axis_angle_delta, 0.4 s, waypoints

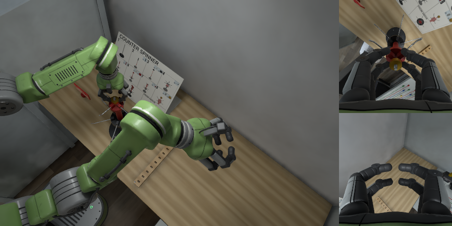R 549 -567 1400, 47 -67 -58, -82 -57 0, 11, tips 19 -14 130, 18 14 130, -18 14 131, -18 -14 131. L 590 -129 1155, 0 0 -100, 57 -82 0, 22, tips 18 19 147, 18 -19 146, -18 -20 147, -18 22 147. Base. Camera 306 -495 1938, 40 17 -90, 54 -84 8

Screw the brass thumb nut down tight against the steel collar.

right position: 0.0 0.0 0.0; thumb: 0.0 0.0 0.0; index: 0.0 0.0 0.0; middle: 0.0 0.0 0.0; ring: 0.0 0.0 0.0
left position: 0.2 -1.6 0.0; rotation: 0.00 0.00 -1.00 53.7; gripper: 2.2; thumb: 0.0 0.0 0.0; index: 0.0 0.0 0.1; middle: 0.0 0.7 -0.3; ring: 0.0 -1.1 -0.3
base: 0.0 0.0 0.0
